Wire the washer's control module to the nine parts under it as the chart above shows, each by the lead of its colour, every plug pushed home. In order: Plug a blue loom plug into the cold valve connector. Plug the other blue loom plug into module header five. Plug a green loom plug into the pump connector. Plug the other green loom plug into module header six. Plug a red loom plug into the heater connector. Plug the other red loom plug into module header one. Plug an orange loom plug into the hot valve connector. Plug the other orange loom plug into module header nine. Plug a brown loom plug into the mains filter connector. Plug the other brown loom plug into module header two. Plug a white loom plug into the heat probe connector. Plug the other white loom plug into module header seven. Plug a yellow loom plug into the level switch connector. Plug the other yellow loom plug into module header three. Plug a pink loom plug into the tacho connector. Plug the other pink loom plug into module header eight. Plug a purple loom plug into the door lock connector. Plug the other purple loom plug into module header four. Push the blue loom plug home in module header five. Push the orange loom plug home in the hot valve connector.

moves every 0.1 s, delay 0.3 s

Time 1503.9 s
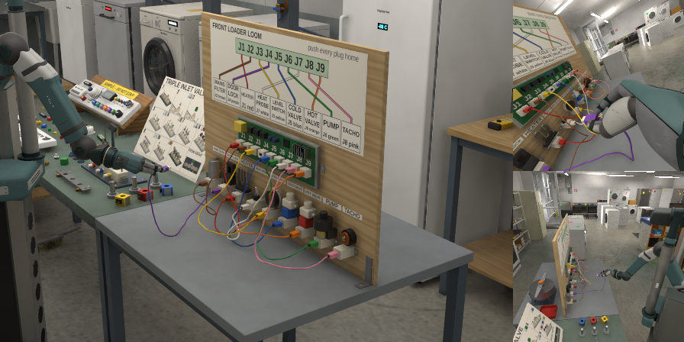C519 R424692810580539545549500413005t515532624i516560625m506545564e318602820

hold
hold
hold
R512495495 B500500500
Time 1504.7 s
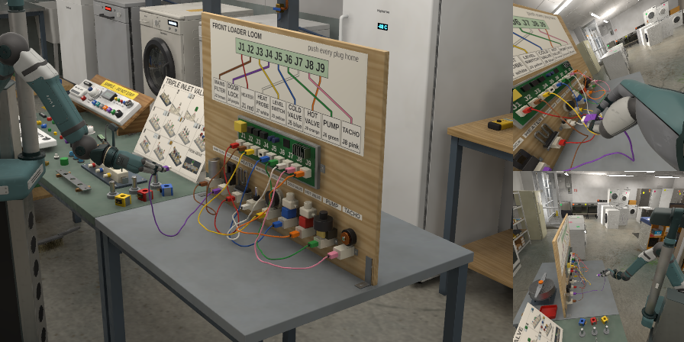C519 R426692809581539544548500412005t515532624i516560625m506545564e318602820

R540484481501502498500
R540484480502503498500
R540485481
R542489487501501498500
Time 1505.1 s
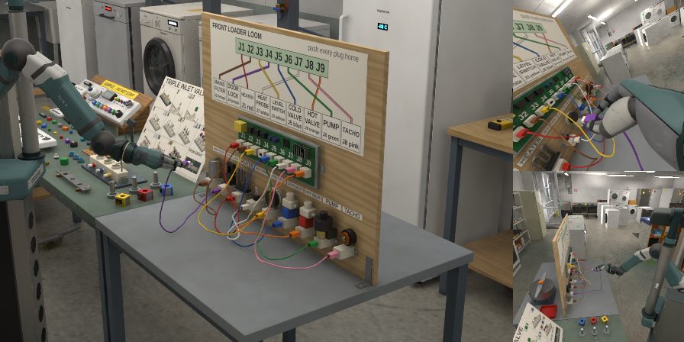C519 R442685803583536543546501411005t515532624i516560625m506545564e324607818

R545494495501500498500
R545500506501498499500
R543504514500497500500
R539506518500497500500
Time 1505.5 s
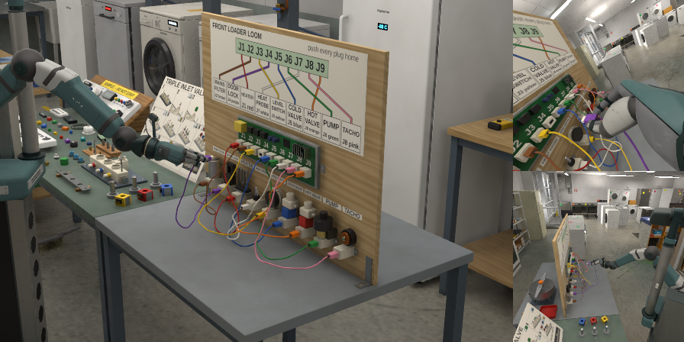C519 R460679796585533542544502410005t515532624i516560625m506545564e331615815

R534507518500497499500
R525505514500498499500
R515503510500498500500
R510502507
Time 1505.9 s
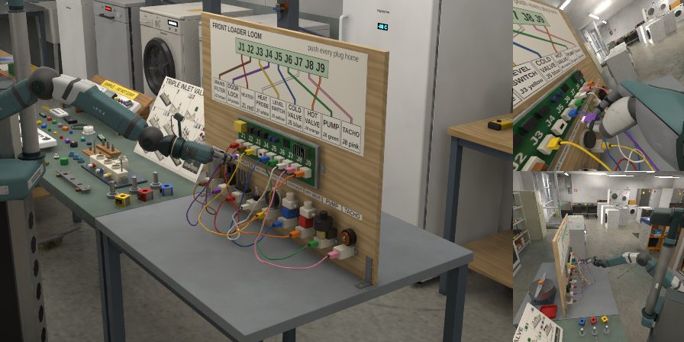C519 R479681801583533545547502412005t515532624i516560625m506545564e342629816

R508502506
R509502506500499499500
R508501506
R504501503
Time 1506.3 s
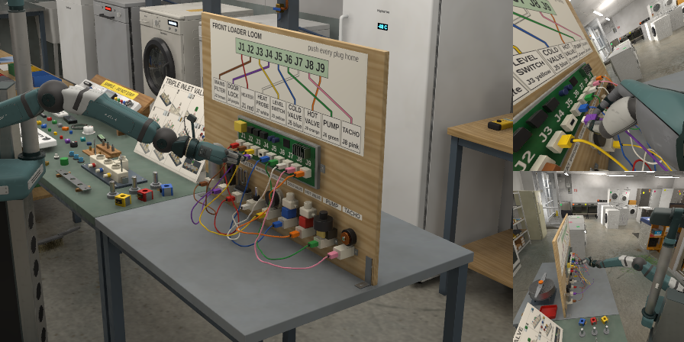C519 R487682806582532548550502413005t515532624i516560625m506545564e347638817

hold
hold
R502500502
R505500504501500499500
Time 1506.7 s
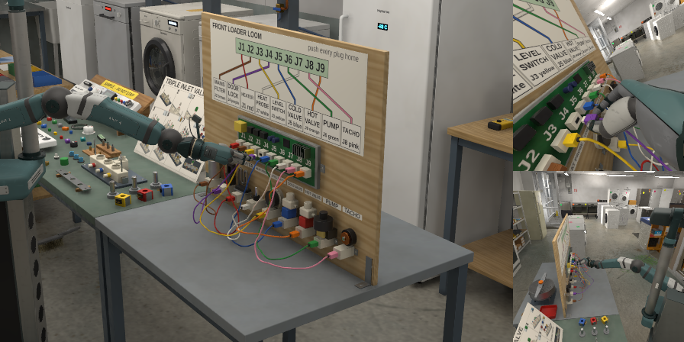C519 R491683808581532549551502414005t515532624i516560625m506545564e349642818

R507500505
R506500504500499500500
R505500504
R505499503500500499500
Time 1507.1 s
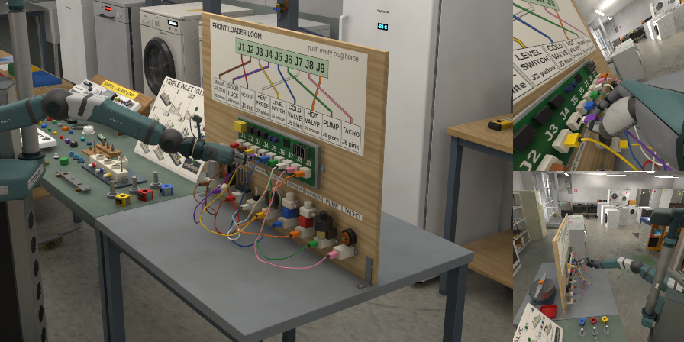C519 R492683808582531549551502414005t515532624i516560625m506545564e349644818

R503498502503501495500
R501498502507501492500
R501499502508501491500
R501500502507501491500
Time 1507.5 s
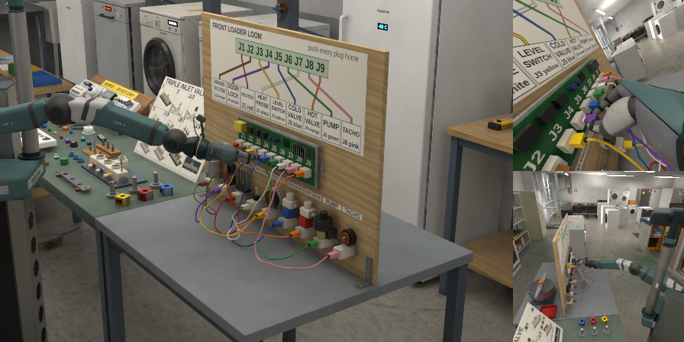C519 R494683810581531550552502414005t515532624i516560625m506545564e351648819

R502499502505501493500
hold
R501500501
R501500501500500500500
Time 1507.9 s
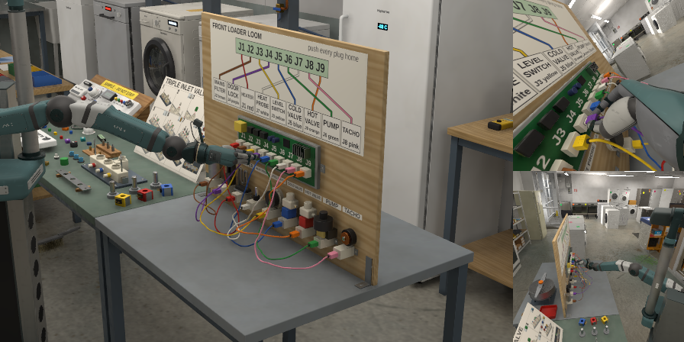C519 R494682810585516550550504414005t515532624i516560625m506545564e351650819

hold
hold
hold
hold
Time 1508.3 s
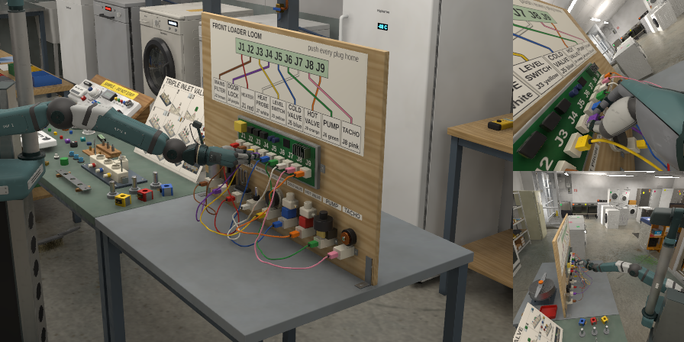C519 R495682811586512550550505414005t515532624i516560625m507545563e352651819

hold
hold
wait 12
R501501501499500499500t502516495i503482493m500501499
R502501501t502517495
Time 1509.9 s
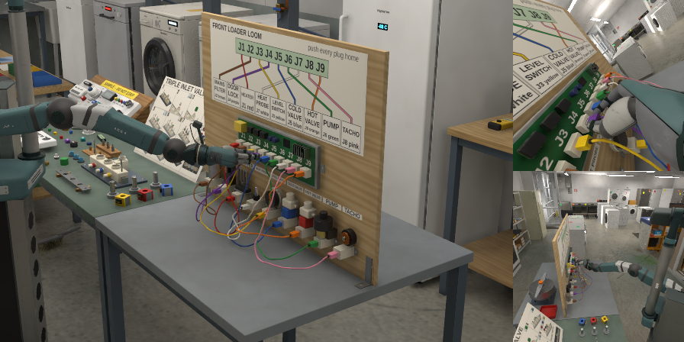C519 R495682811585512550550505414005t515532624i516560625m507545563e352651819

R502501502
hold
hold
hold
hold
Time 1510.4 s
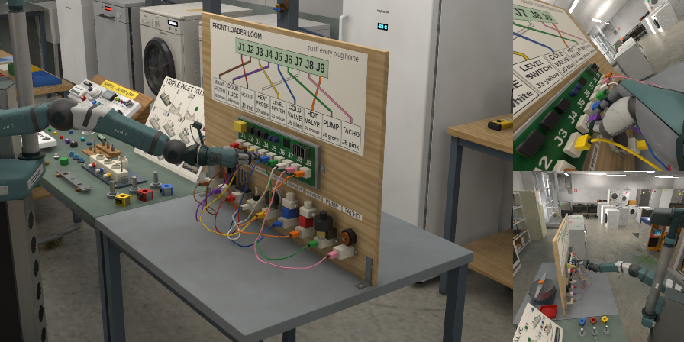C519 R495682811586512550550503414005t515532624i516559625m507546562e352652819

hold
hold
hold
hold
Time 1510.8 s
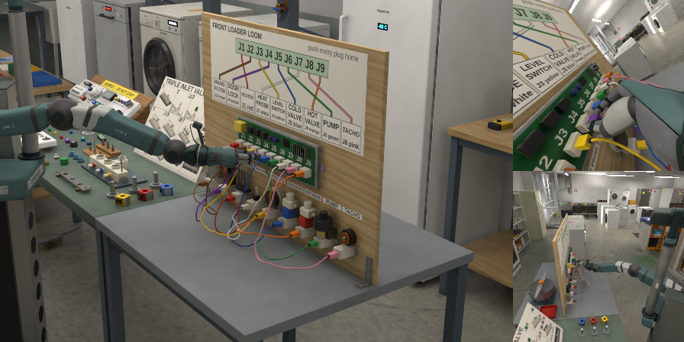C519 R495682811586512550550503414005t515532624i516559625m507546562e352652819

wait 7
R502501501499500500500
R503501501t503522492i504478491
R503501502500500500500t503523491i505476490
R504501502t503524491
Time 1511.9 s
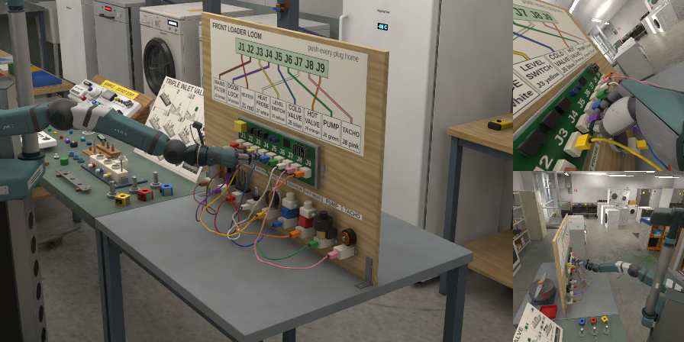C519 R495682811585512550550503414005t515532624i516559625m507546562e352652819

hold
hold
hold
R504501502t504528489i506472487
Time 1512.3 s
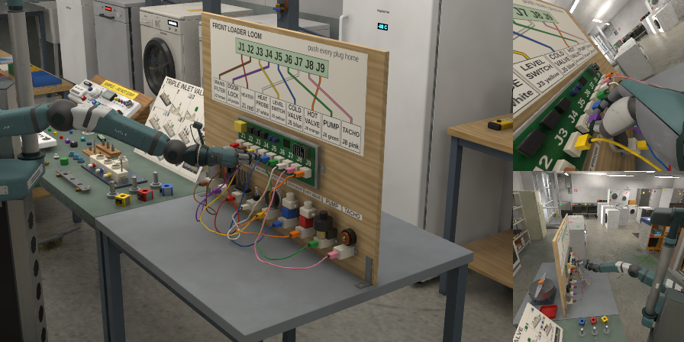C519 R495682811585512550550503414005t515533624i516559625m507546562e352653819

R505502503t504531487i506469485
Rt504532486i506469484
R505503504
R505502504500500500500i506469484
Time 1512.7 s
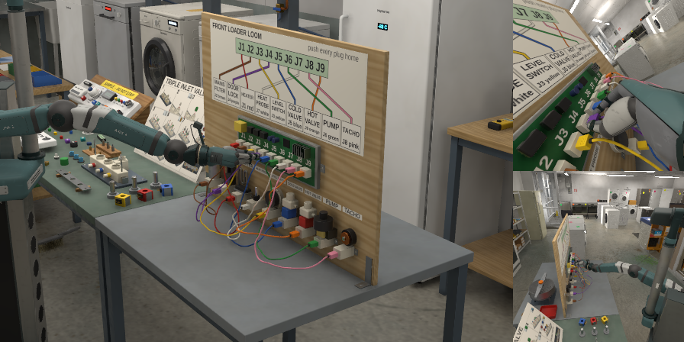C519 R496682811585512551551503414005t515533624i516559625m507546562e352653819

R505502503
R505502504
hold
Rt505536483i507465480
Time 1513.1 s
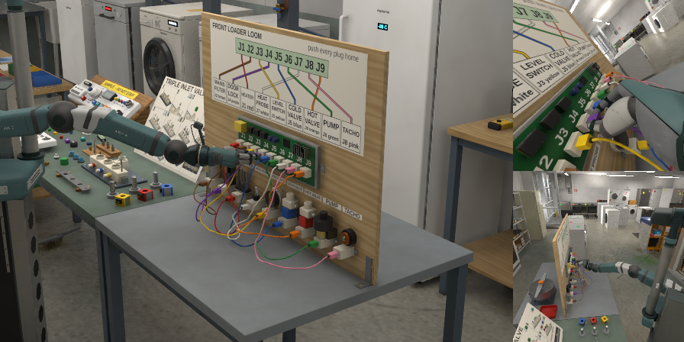C519 R496682811585512551551503414004t514533624i516559625m507546562e352654819

R506502505t506538481i508462478
R507502505t506539480i508462477
R508503506500499501500
Ri508461477
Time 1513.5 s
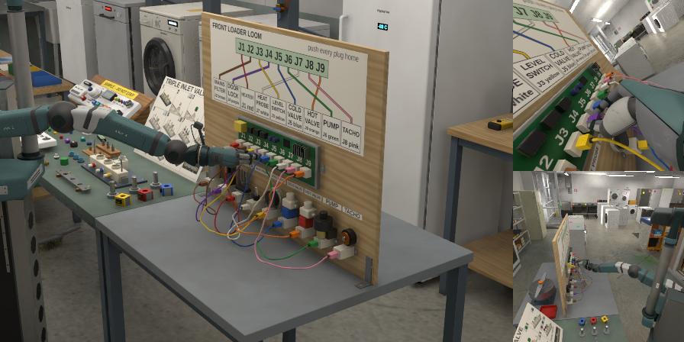C519 R496682811585512551551503414004t514533624i516559625m507546562e352654819

R504503503
R505503503500500500500
hold
hold
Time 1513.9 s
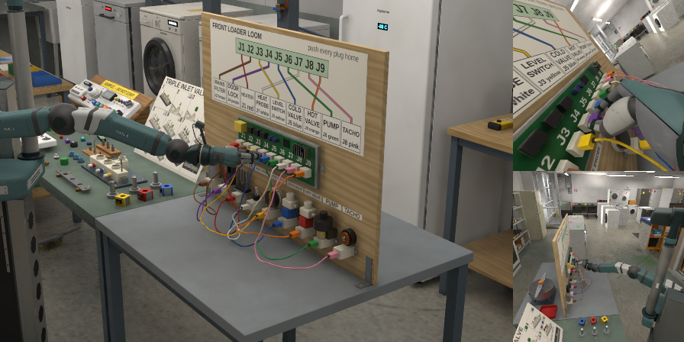C519 R497682812585512551551504414004t514533624i516559625m507546562e353656820

R503503503t505534484i506466482
R501503502t504529488i505471486
R500503501t504525490i505474488
R499503501t503524491i504475489
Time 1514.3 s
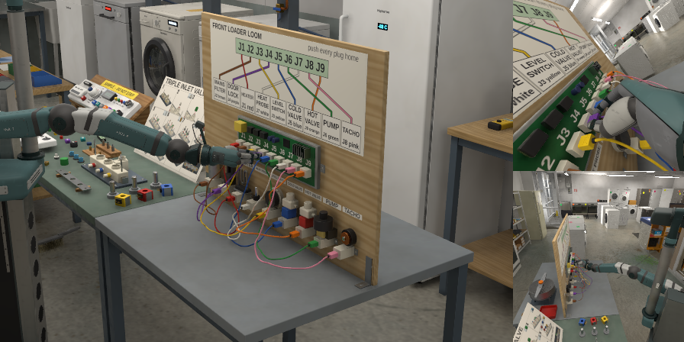C519 R497682812585512551551504414004t514533624i516559625m507546562e353656820

Rt502517494i502482493m500499503
Rt501505499i501495498m500499504
R500502501t501496501i500505500m500498510
Rt501495501i500506500m500499506
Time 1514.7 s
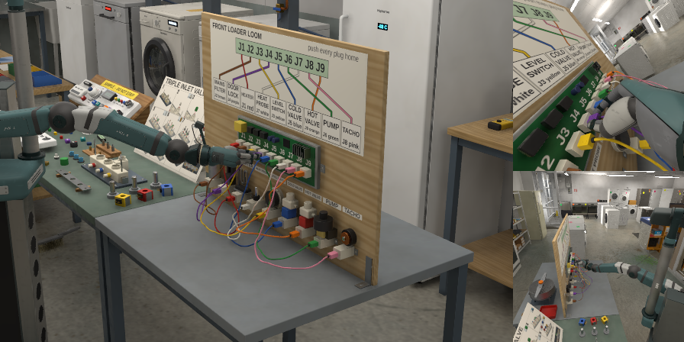C519 R497682812585512551551503414004t514533624i516559625m507546562e352654820

Rt500494501i499506500m500500505
Rt500497500i500503500m499500505
Rt500497500i500501500m499500506
Rm499501506
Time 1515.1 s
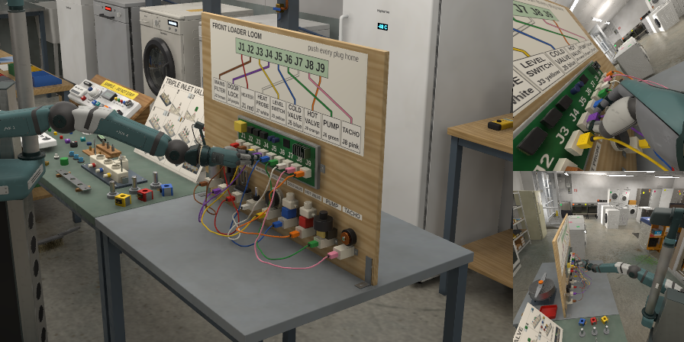C519 R496683812585513551551503414008t515530624i516564626m507543570e352654820

Rm500501505
Ri499500500
hold
hold
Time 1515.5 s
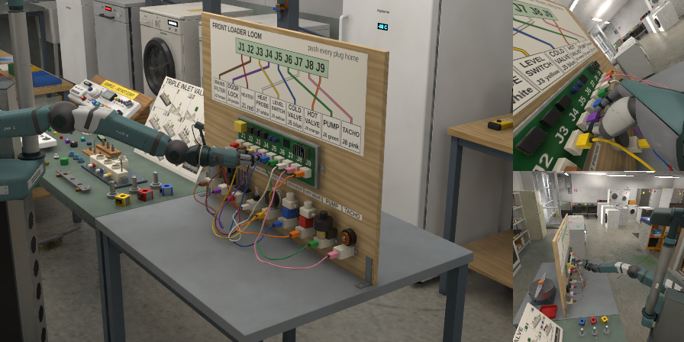C519 R496683812585513551551504414011t515528624i516566625m506543575e352654820

hold
hold
R496500498m500501501
R491499495500501500500m500501500
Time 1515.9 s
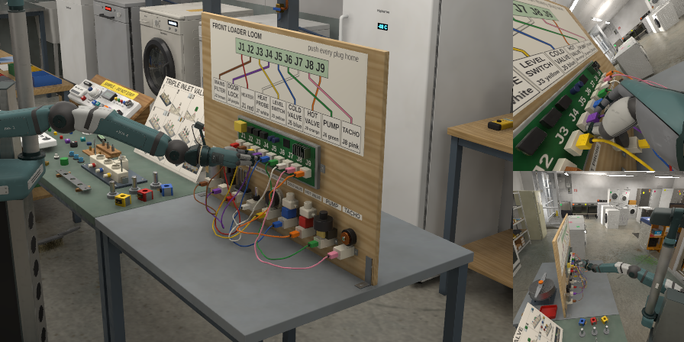C519 R496683812585513551551503414012t515528624i515566625m506543577e352654820

R488498493t499500500
R487498493500501500500t500497500i500504500m500500499
R484499490500502500500m500500498
R478498486500502500500
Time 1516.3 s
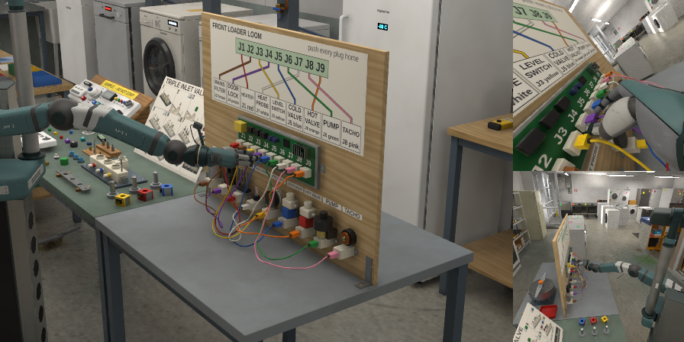C519 R495683811585513550550503414013t515527624i515566625m506544577e352651819

R466495479499503502500i500501500
R455491472498504504500m500499499
R450484471496504506500
R452480473494504509500
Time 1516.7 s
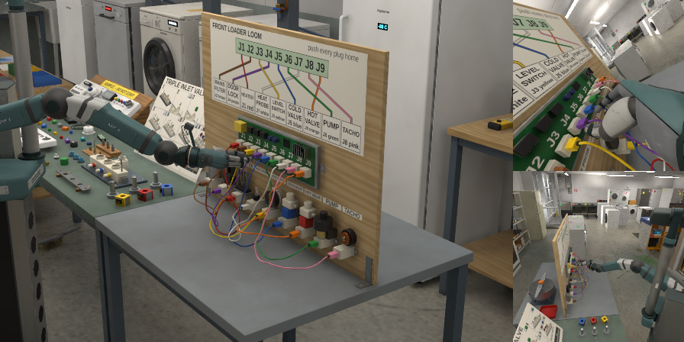C519 R489682807587512548548503413017t515524624i515569625m506544576e348641818

R461483479494503509500
R471487484495502506500
R485493491498501504500
hold
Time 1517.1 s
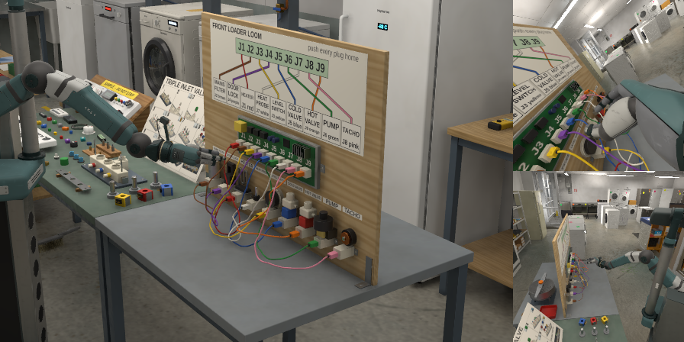C519 R467677794588522542542502409018t515524624i515570626m506543575e335620814

hold
hold
hold
hold
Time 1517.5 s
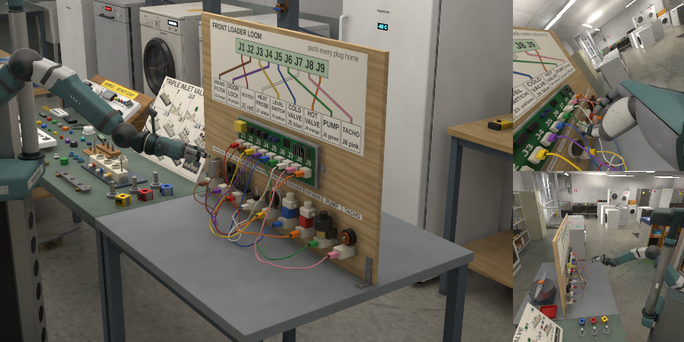C519 R459673789587529539540502408018t515524624i515570626m506543575e329613814

R513503501501500497500
R526507502502499495500t500501500i500498500
R535511503503499494500t500505499i500495499m500500499
R539511503503499493500t500504500i500496500m500501500
R539511505504499493500t500506499i500495499m500500499
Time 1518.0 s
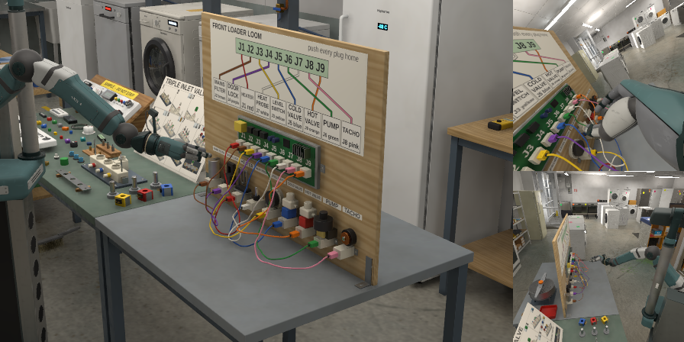C519 R461674790588528539540501408018t515524624i515570626m506543575e331615814

R540511507504499493500t500501500i500499500m500500501
R537510511502498495500t500504499i501495499m500500499
R532509514501498497500t500499501i500501501m500500501
R523506512501498499500
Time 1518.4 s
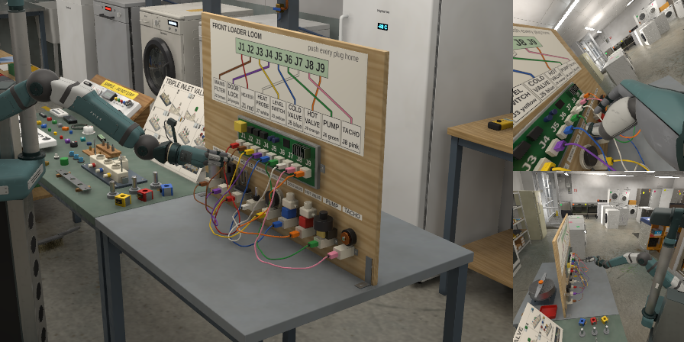C519 R478678792589518542542502409011t515528624i515565625m506544574e342630813

R514504508
R510502506500499499500t500499500
R508501505
R504501503
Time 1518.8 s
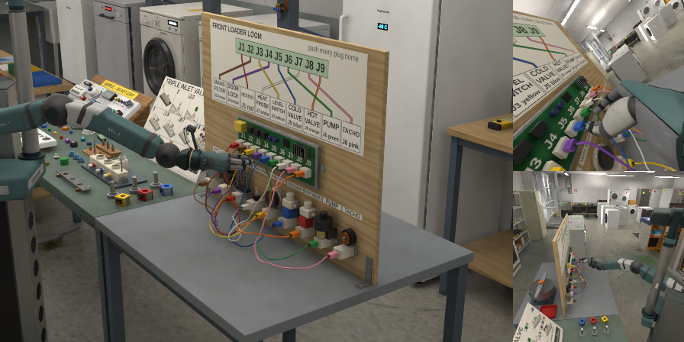C519 R492682797588513545545502411010t515529624i515565626m507543574e350648814

hold
R499499500500500500500
hold
R500500499
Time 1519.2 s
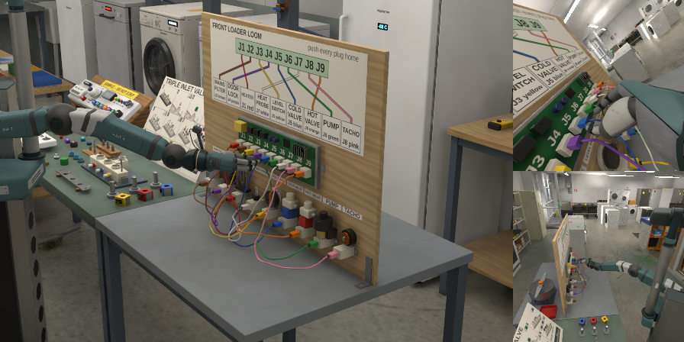C519 R495683799588512546546502411011t515528624i515565626m507543575e352655815

R499500496 B501500503
R498499495500501500500 B503500508
R498499496 B504500514
R498500496 B504500516
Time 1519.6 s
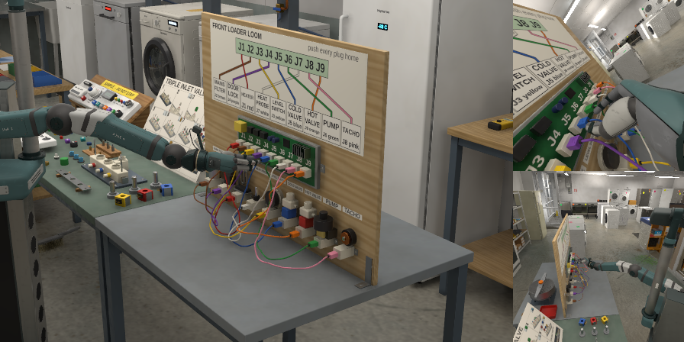C519 R495683799588512546546502411011t515528624i515565626m507543575e352655815

R498500494500501500500 B504500514
R498500491500501500500 B503500510
R499501490500501500500t500497501i500499499
R499501489500502500500
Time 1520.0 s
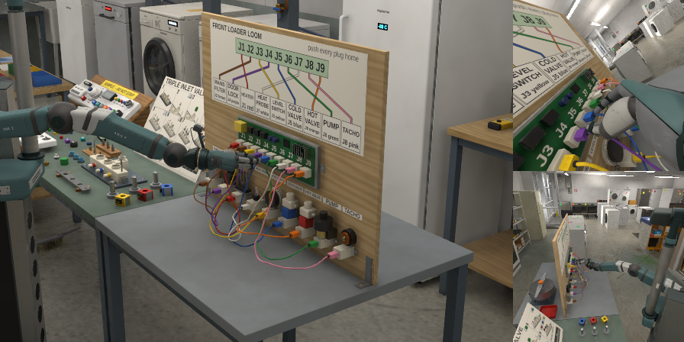C519 R496683804587512548548502412010t515530624i515566626m507543575e352654816

R498500488
R498500489t500499500
R498499493500501500500
Rt500501499
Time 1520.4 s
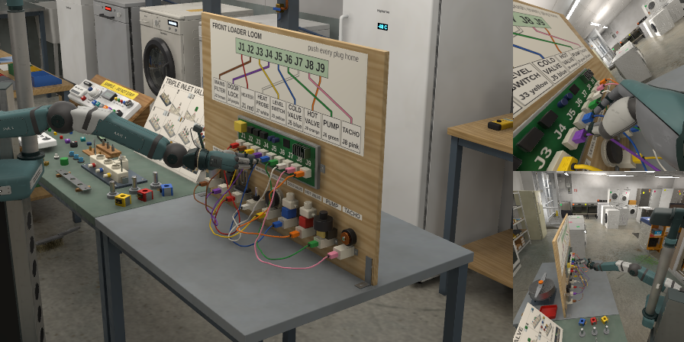C519 R496683802587512548548502412012t515527625i515565625m507543575e353653815

Rt500501500
R500500500
hold
hold
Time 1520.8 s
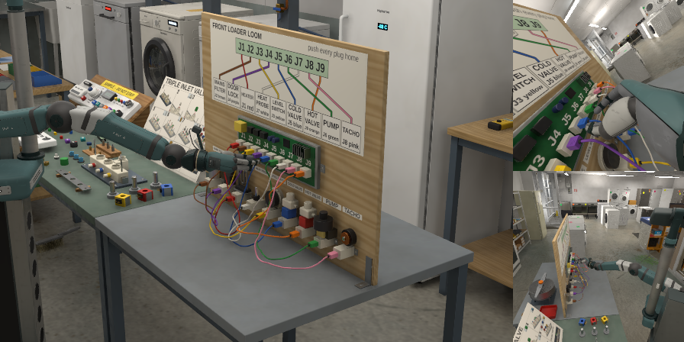C519 R495683799588512547547502412012t515527625i515565625m507543575e352652814

R489498492500501500500
R477497482500503500500
R469495472500504500500
R467495465500505500500
